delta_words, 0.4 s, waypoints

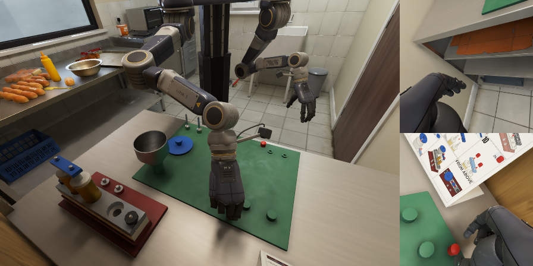R 57 443 242, 0 100 0, 4 0 -100, 19, tips 15 23 124, 15 70 125, 6 44 75, -10 40 66, -21 39 60. L 434 489 734, -2 100 9, -26 -9 96, 96, tips 15 12 123, 21 -106 124, 4 -106 125, -13 -107 122, -28 -104 102. Base. Camera 1321, -3 63 78, 100 6 0

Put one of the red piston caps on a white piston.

R left 1 down 32 tipaway 0 close 1t500500500i500500500m500500500r500500500l500500500 L right 0
